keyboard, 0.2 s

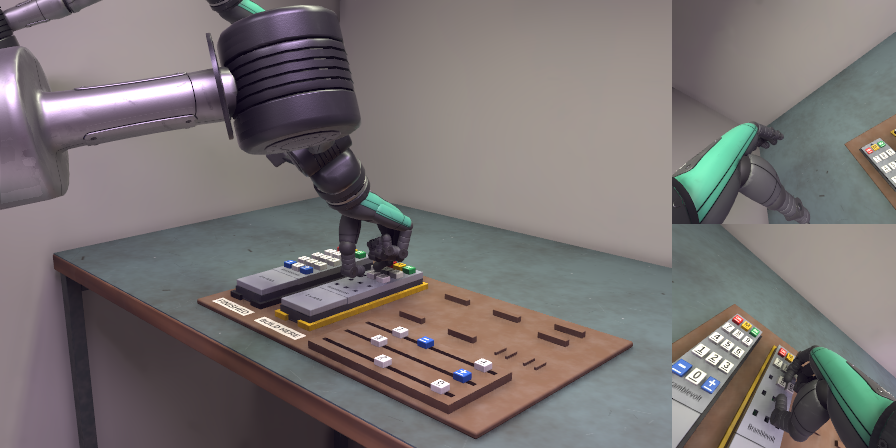R 43 338 970, -1 100 1, 74 0 67, 9, tips 18 30 107, 18 64 108, 7 43 70, -10 40 62, -21 39 55. L -108 98 1190, 0 100 0, -71 0 -70, 96, tips 15 12 123, 21 -106 124, 4 -106 125, -13 -107 122, -28 -104 102. Base. Camera 378, 0 26 96, 100 1 0

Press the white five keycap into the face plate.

R> f13 s1 middle 0 0 1 little 0 0 1
